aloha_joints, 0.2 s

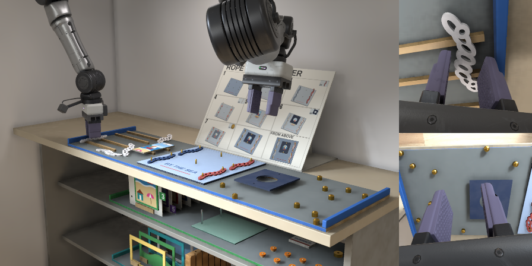R joints -39 33 -10 140 24 -107 22, 106 -282 217, -26 -5 -97, -17 99 0, 36. L joints 9 70 -88 98 22 -29 50, 123 454 38, 0 0 -100, 34 94 0, 34. Torso joints 685. Base. Camera -747 -977 415, 67 71 -22, 72 -69 0
[0.154, 1.226, -1.537, 1.702, 0.386, -0.507, 0.873, 0.36, -0.676, 0.580, -0.181, 2.439, 0.411, -1.867, 0.391, 0.38, 0.685, 0.000, 0.000, 0.000]

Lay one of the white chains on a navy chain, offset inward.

[0.149, 1.206, -1.536, 1.674, 0.385, -0.497, 0.872, 0.36, -0.676, 0.580, -0.182, 2.439, 0.411, -1.867, 0.391, 0.38, 0.685, 0.000, 0.000, 0.000]
